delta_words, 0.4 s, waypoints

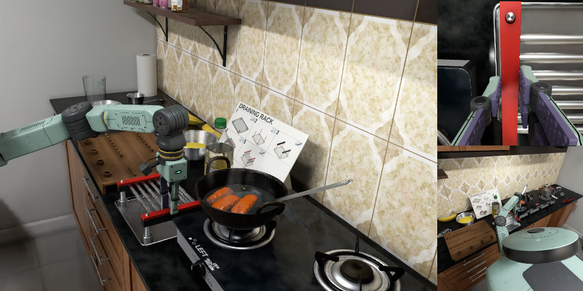R -106 599 979, 0 100 0, -50 0 87, 19. Base. Camera 699, 1 39 92, 100 -4 0

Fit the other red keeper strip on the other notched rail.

R down 2 tipaway 0 close 9 B500500500
